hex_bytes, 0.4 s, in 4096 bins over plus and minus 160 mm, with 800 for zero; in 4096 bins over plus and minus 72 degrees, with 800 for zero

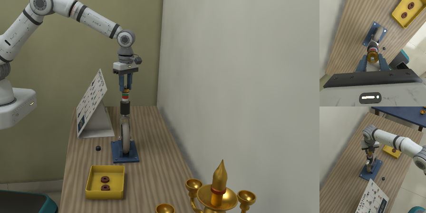R -128 446 1377, 1 100 0, -68 0 -73, 33. Camera 767, 2 36 93, 100 -6 0

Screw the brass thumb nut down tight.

8008018008097FAD41FFC
